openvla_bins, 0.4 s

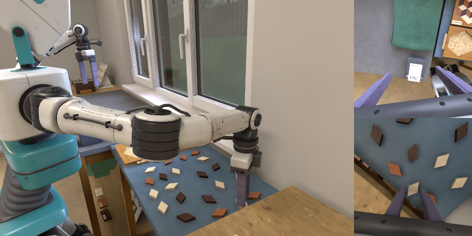R 202 242 700, 6 94 33, 47 -32 82, 40. L -459 -187 1210, 6 94 33, 69 19 -69, 128. Base. Camera 505, -6 -94 -33

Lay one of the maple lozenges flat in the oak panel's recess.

129 135 130 128 128 128 80 128 128 128 128 128 128 255 128 128 128
